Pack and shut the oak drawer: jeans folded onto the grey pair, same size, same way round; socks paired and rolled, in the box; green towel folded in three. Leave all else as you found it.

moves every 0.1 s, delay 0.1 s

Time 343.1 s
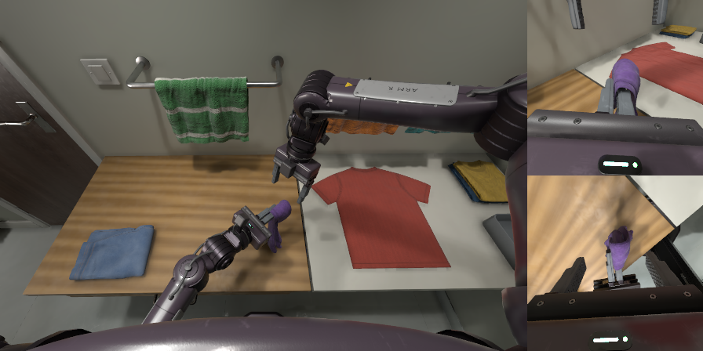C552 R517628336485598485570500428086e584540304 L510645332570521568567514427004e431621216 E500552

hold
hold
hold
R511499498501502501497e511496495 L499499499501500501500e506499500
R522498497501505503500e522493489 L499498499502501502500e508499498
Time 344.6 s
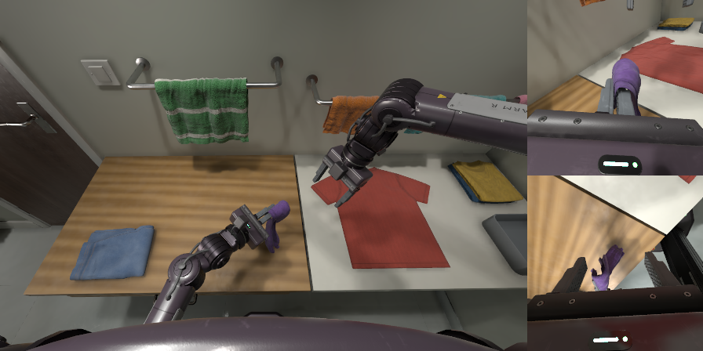C552 R547627334471595494550510414081e613540283 L509643332571521567562526426004e437620213 E500552

R513501497498509505500 L497496497502502501500
R503505496495512507500 L497496497502503501500
R499506496493513508500 L497495497502503502500
R498506497492513508500 L496495497502503502500
R498506496492514507500 L496495497502504501500
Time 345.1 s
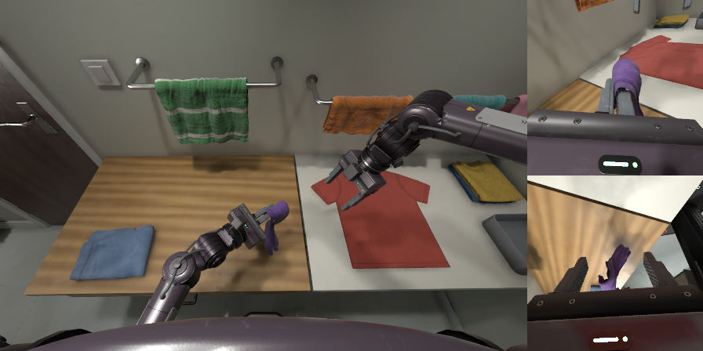C552 R551629333457590492529506405080e618545277 L508641330574521564557531424004e433620214 E500552

R498506496491513507500 L496495496502504501500
R498506496491513507500 L496494495502504502500
R498506496491513507500 L496494495502505502500
R498506496490512507500 L496494495502505501500
R498506497490512507500 L496494495502506501500
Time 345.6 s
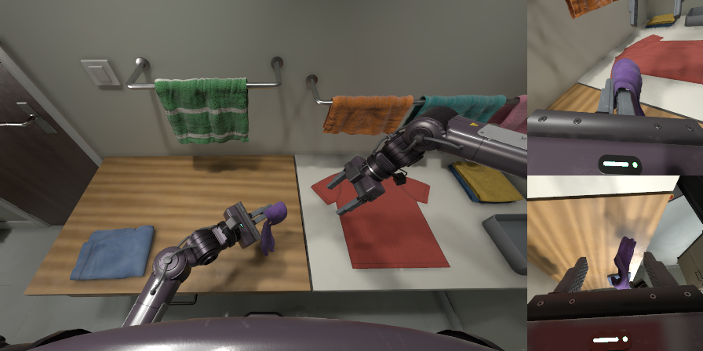C552 R550633332444582489505491401080e620550274 L506638329578521559550535421004e428620216 E500552

R498506496490512507500 L496494495502506501500
R498506496489511506500 L496493495502506501500
R497506496489511506500 L495493494502506501500
R496506497489511506500 L495494494502506501500
R497506496488510505500 L496494494502506501500
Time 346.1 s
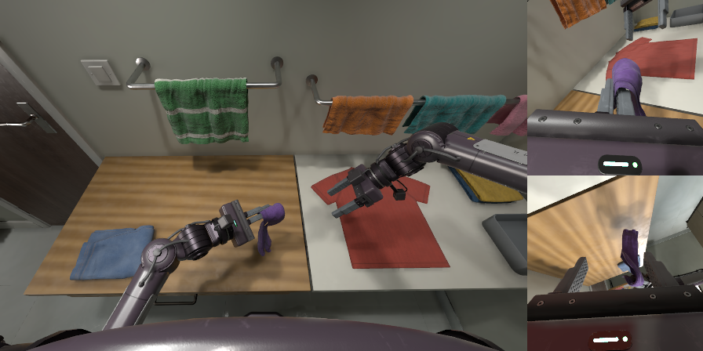C552 R550637330432572487486469406080e621555273 L504635326584521550540539417004e422620219 E500552

R497505497488510505500 L496493495502506501500
R497505497487510505500 L495494495502506501500
R497506496487510505500e498507503 L495494494502506501500
R497506496487509505500e497506504 L495493494502506501500
R497505496487509504500 L496493494502507501500
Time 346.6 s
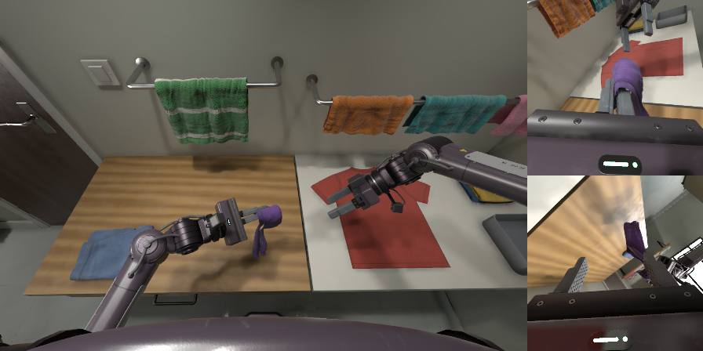C552 R549640329422561484474445420080e620558273 L502631324588521542530542415004e417619223 E500552

R496505497487509504500 L496493494502507501500
R497506497486508504500 L496494494502506501500
R497505497486508503500 L496494494502506500500
R496504497486508503500 L496494494502506500500
R497505496486507503500 L496494494502506500500
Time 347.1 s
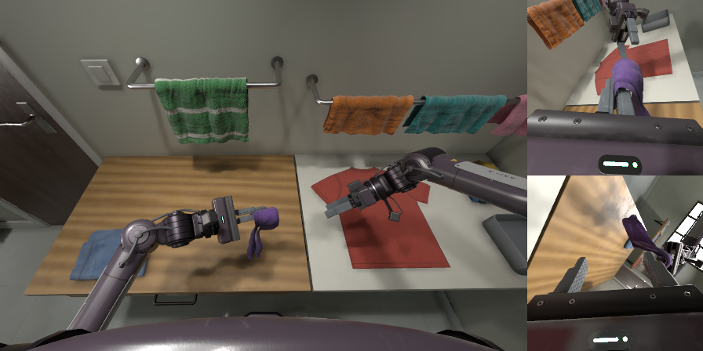C552 R547643328416551482467425443080e618564274 L500628321593521532519546413004e413617228 E500552

R497505497486507503500 L496494494502506501500
R496505497486507503500 L496494495502506501500
R497505497486507502500 L496494495502506500500
R497505497485506502500 L497495495501505500500
R496505496485506502500 L497495495501505500500
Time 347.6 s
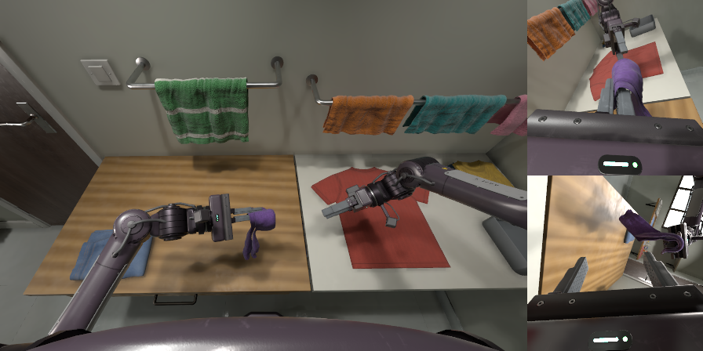C552 R546647327411541480466411470080e616569276 L499625318595521523510549413004e409616232 E500552

R496505497485506502500 L497495495502505500500
R496504497485505502500 L497495495502505500500
R496504497485505502500 L498496495501504501500
R496504497485505501500 L498496496501504500500
R496505497485504501500 L498496496501504500500
